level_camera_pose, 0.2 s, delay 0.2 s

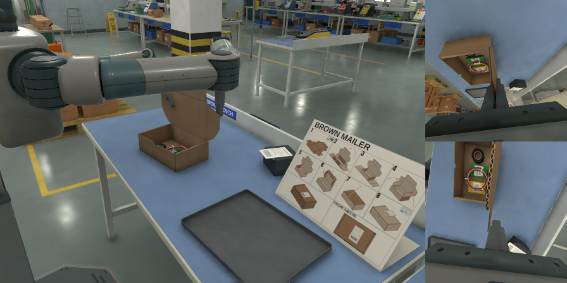R 34 464 1228, 0 100 0, 72 0 69, 0. L -172 492 1416, 49 70 -52, 73 0 68, 3. Base. Camera 684, 1 43 90, 100 -1 0
R509616557500600500572500569000 L457623604549570448573500568003 B500500500

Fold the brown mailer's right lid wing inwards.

R500616551505600506572492568000 L457623604549570448573500568000
